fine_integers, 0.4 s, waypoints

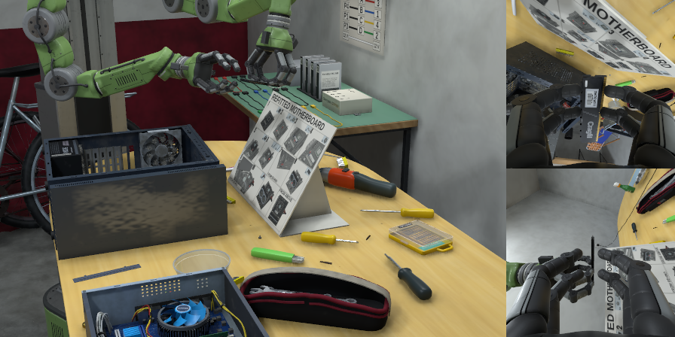R 593 -45 363, 100 -3 0, -1 -29 -96, 22, tips 19 -19 147, 18 19 146, -18 19 147, -18 -19 147. L 671 14 335, 1 -29 -96, 100 -1 1, 29, tips 18 25 130, 18 -20 130, -18 -21 131, -18 22 130. Base. Camera 1830 -1381 759, -62 71 -34, 76 65 -2
59286,-4519,36264,-14106,10794,-14452,2157,1889,-1886,14695,1842,1870,14627,-1842,1890,14669,-1842,-1885,14664,67124,1354,33513,20689,20526,-2962,2864,1817,2454,12956,1842,-2010,13028,-1842,-2103,13050,-1842,2195,13047,0,0,0

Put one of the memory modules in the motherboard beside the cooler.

59201,-4504,36315,-14108,10782,-14470,2169,1885,-1895,14645,1842,1882,14632,-1842,1917,14625,-1842,-1920,14645,67052,1371,33577,20672,20507,-2976,1370,1819,2329,12889,1842,-1800,12977,-1842,-1707,12875,-1842,1646,12779,970,-7622,-28
